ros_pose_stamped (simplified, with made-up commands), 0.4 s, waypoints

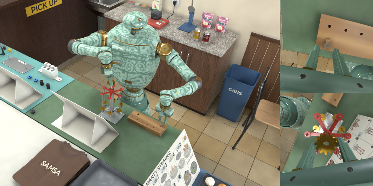R 475 -13 301, -9 14 -99, 90 43 -2, 49. L 482 351 84, -1 0 -100, -27 -96 0, 30. Base. Camera 1769 511 1356, -75 -19 -63, -29 95 6
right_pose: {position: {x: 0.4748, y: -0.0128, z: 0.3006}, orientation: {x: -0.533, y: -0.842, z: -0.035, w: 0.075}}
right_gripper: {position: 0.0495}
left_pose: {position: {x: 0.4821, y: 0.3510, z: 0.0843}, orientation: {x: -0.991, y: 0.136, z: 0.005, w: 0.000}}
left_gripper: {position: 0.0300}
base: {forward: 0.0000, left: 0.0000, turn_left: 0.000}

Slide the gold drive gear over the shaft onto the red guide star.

right_pose: {position: {x: 0.4760, y: -0.0095, z: 0.2996}, orientation: {x: -0.534, y: -0.841, z: -0.040, w: 0.074}}
right_gripper: {position: 0.0394}
left_pose: {position: {x: 0.4818, y: 0.3504, z: 0.0846}, orientation: {x: -0.991, y: 0.136, z: 0.005, w: 0.000}}
